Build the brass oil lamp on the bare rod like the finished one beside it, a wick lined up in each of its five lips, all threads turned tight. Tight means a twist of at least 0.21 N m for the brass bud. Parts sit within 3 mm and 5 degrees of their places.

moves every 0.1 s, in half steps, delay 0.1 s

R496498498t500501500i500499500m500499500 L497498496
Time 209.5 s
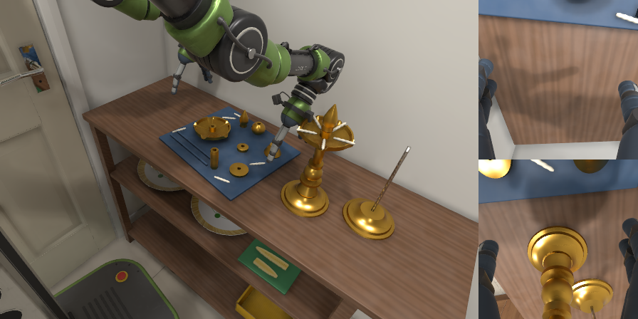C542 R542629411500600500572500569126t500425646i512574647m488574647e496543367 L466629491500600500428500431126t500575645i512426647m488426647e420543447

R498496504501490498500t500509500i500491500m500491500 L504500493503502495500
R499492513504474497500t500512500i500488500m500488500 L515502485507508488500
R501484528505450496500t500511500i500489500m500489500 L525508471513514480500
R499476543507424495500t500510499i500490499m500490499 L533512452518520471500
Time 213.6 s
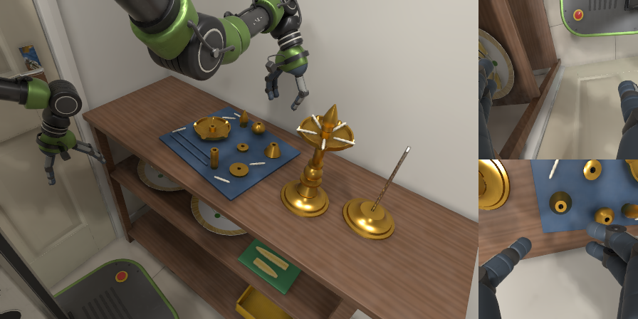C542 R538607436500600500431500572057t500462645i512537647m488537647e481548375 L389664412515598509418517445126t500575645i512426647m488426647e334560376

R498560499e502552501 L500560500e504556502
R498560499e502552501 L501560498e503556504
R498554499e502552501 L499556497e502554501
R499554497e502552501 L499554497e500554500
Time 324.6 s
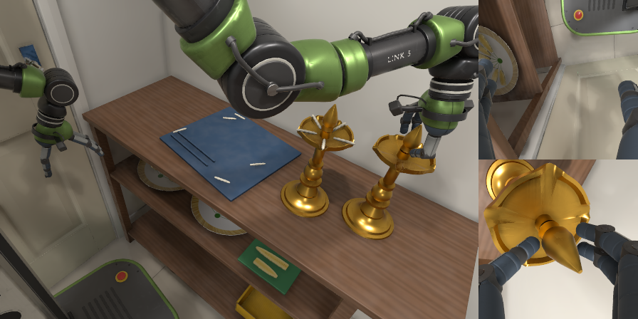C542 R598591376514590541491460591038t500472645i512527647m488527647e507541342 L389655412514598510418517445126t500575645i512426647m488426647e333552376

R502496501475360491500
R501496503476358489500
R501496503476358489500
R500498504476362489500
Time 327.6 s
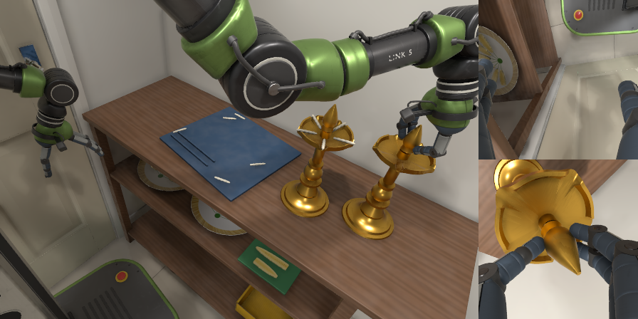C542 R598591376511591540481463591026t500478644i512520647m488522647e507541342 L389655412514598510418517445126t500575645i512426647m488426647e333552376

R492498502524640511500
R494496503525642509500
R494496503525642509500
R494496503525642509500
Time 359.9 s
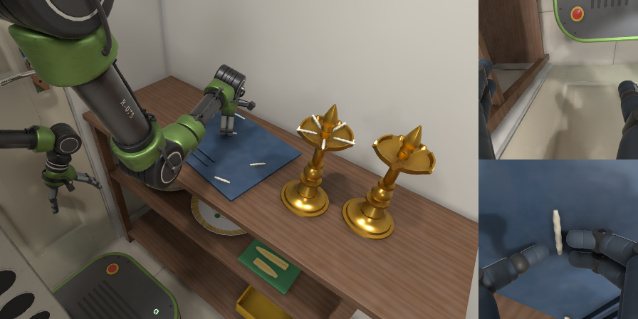C542 R499656461499600500495500400017t500482630i512516630m488517630e461606365 L375702418513598512428517433126t500575645i512426647m488426647e326599374

hold
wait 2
Rt500504500i500496500m500496500
Rt500505500i500495500m500495500
Rt500505500
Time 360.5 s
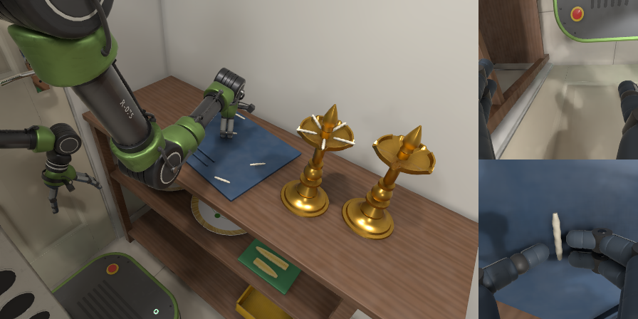C542 R499658461500600500495500400016t500483630i512516630m488516630e461606365 L375702418513598512428517433126t500575645i512426647m488426647e326599374

Rt500505500i500495500m500495500
Rt500505500i500495500m500495500
Rt500505500i500495500m500495500
Rt500505500i500495500m500495500
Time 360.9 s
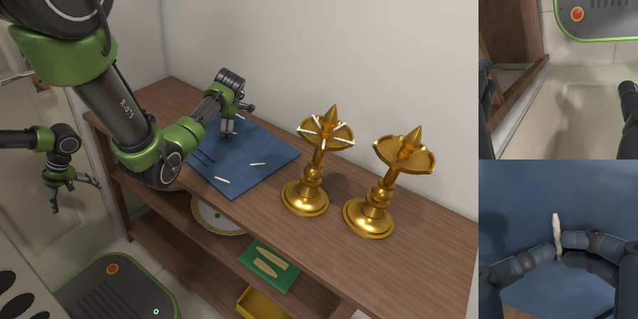C542 R499658461500600500495500400003t500490629i512510630m488510630e461606365 L375702418513598512428517433126t500575645i512426647m488426647e326599374

R498498499500498500500t500501500i500499500m500498500
R498490499t500501499i500499499m500499499
R501482498t500503498i500498498m500498498
R504470497
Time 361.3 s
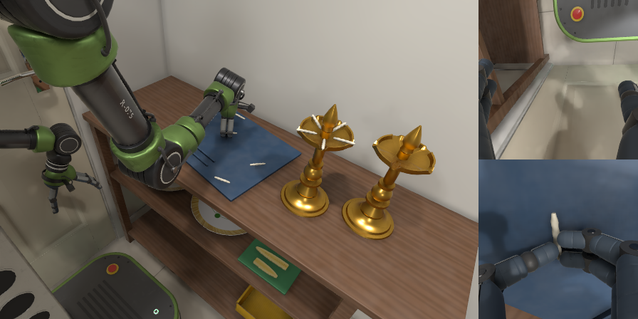C542 R499658460500600500496500400000t500492630i512508631m488508631e461606365 L375702418513598512428517433126t500575645i512426647m488426647e326599374

R511458492501502498500t500504498i500496498m500497498
R532438479498508499500
R556420465495514497500
R580406450492518498500
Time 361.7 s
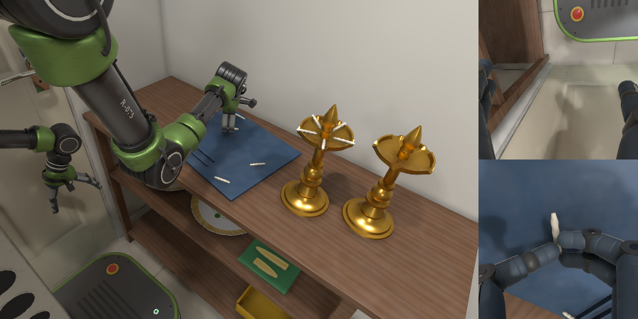C542 R501651460500600500494500400000t500493629i512508631m488508631e462606365 L375702418513598512428517433126t500575645i512426647m488426647e326599374

R595402443490522497500
R604400436489524499500
R606400435489524499500
R608400436489524499500
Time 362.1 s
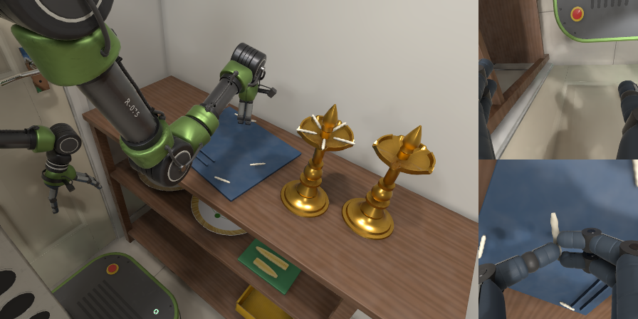C542 R516636451501600495483496402000t500493629i512508631m488508631e467604367 L375702418513598512428517433126t500575645i512426647m488426647e326599374

R608400436489524499500
R607400433489524499500
R607402431489524499500
R606406428489524499500
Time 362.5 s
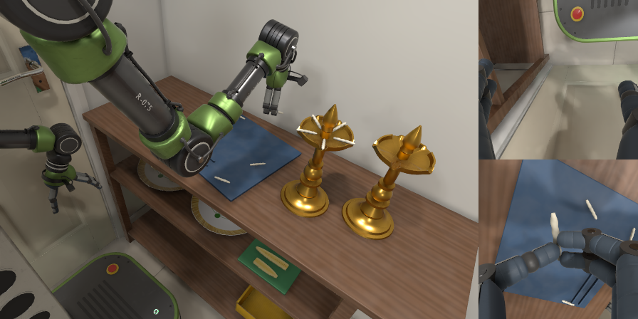C542 R534619441500599490469490405000t500493629i512508631m488508631e478600371 L375702418513598512428517433126t500575645i512426647m488426647e326599374

R606410424491524500500
R606416419493524501500
R605420412493526501500
R607426406494526499500
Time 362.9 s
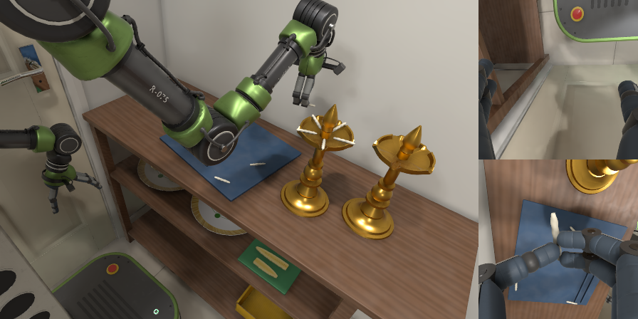C542 R552604428498599485456486411000t500493629i512508631m488508631e490593374 L375702418513598512428517433126t500575645i512426647m488426647e326599374

R605430400494526499500
R604434398496524498500t500502499i500496497
R601436396497522501500
R600438393498520499500
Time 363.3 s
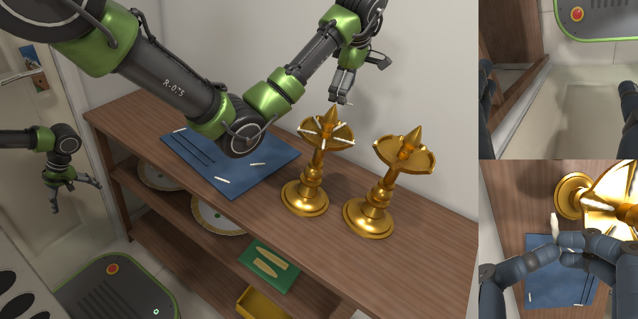C542 R570592412496598482444483419000t500493629i512508631m488508631e503585372 L375702418513598512428517433126t500575645i512426647m488426647e326599374

R599440390498520499500
R598442387498520499500
R598448385498522499500
R595462381498524499500
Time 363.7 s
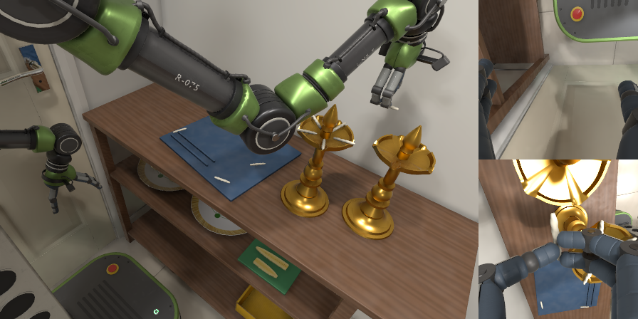C542 R588583395493598482434482427000t500493629i512508631m488508631e516576365 L375702418513598512428517433126t500575645i512426647m488426647e326599374

R589484380496528495500
R562532395493532492500
R534576418490536490500
R505598450490530490500
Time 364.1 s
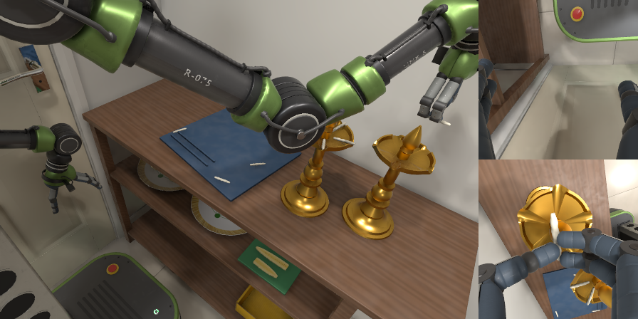C542 R603579375491598481423482438000t500493629i512508631m488508631e524569357 L375702418513598512428517433126t500575645i512426647m488426647e326599374

R491592475490522492500
R489560492
hold
R496506500499500497500
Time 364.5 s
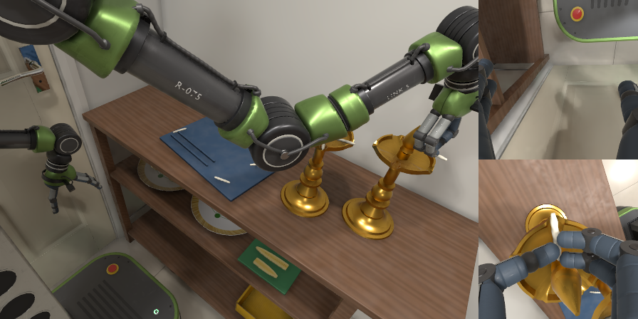C542 R604595368492597478415482451000t500493629i512508631m488508631e519577355 L375702418513598512428517433126t500575645i512426647m488426647e326599374

R496498500
hold
hold
R494512503
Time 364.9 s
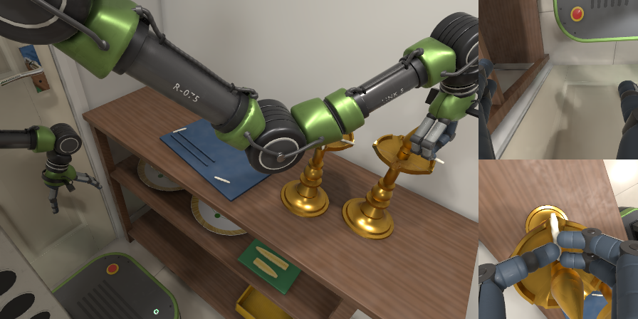C542 R604596368494597477414483451000t500493629i512508631m488508631e518578355 L375702418513598512428517433126t500575645i512426647m488426647e326599374

R491524504500502500500
R491530504
R492528502
R496520500
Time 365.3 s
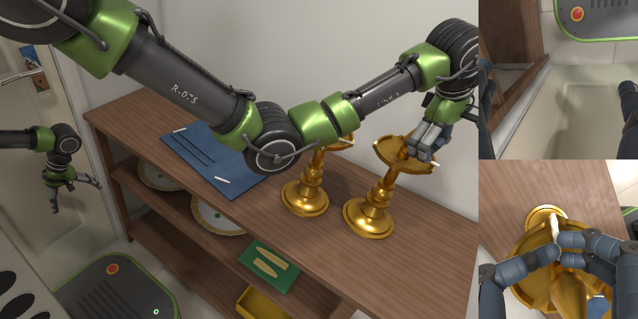C542 R603599369493597477414483452000t500493629i512508631m488508631e516580355 L375702418513598512428517433126t500575645i512426647m488426647e326599374

R496514500
hold
hold
hold
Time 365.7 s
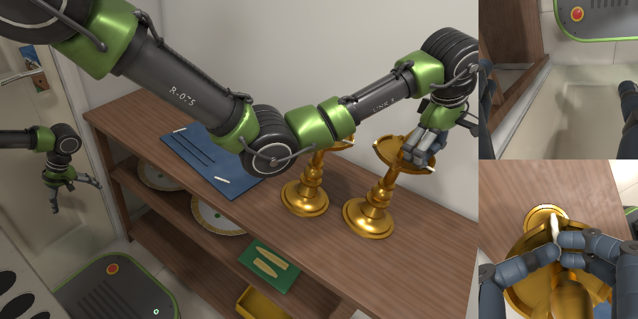C542 R603602369493597477414483452000t500493629i512508631m488508631e515581354 L375702418513598512428517433126t500575645i512426647m488426647e326599374

hold
R498498499
Rt500501500
Ri500499499m500499499
Rt500499500i500501500m500501500
Rt500498500i500502500m500502500
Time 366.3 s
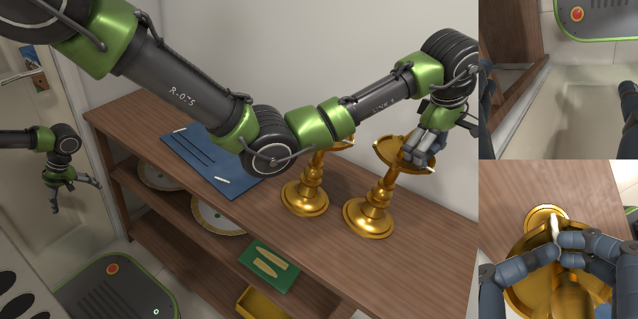C542 R603602369493597477414483452000t500492629i512508631m488508631e515581354 L375702418513598512428517433126t500575645i512426647m488426647e326599374

R496498500498498499500t500496500i500503500m500504500
Ri500504500
R496496500t500497500i500503500m500502500
R497488501t500498500
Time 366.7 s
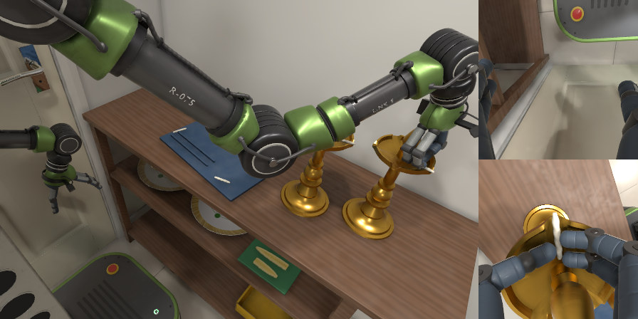C542 R603602369494597477414483451005t500489629i512511631m488511631e515581354 L375702418513598512428517433126t500575645i512426647m488426647e326599374

R495476497503500499500
R484458484505504498500
R465446465511508497500
R426456443519512494500
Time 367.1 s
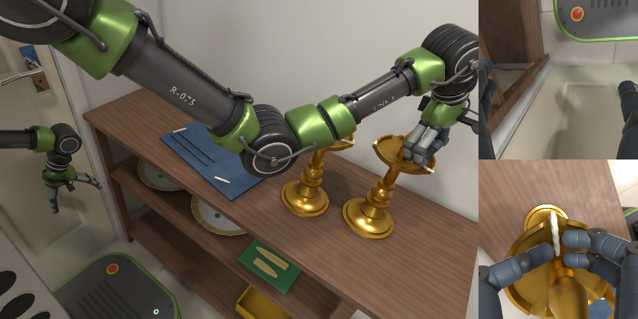C542 R602599369494597478414484451008t500487629i512512631m488512631e515581354 L375702418513599512428517433126t500575645i512426647m488426647e326599374

R390476430526514494500
R361510437529510493500
R350536454526504494500
R347562480523496495500
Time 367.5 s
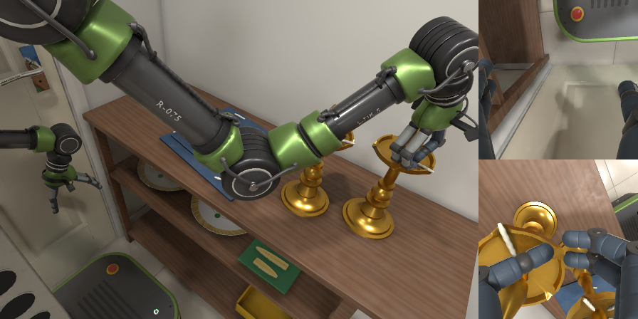C542 R588595359497600491410493456008t500487629i512512631m488512631e506591346 L375702418513598512428517433126t500575645i512426647m488426647e326599374

R351576498518492496500 L499500502
R356588512515488497500
R361592520513486501500
R366594529511482501500
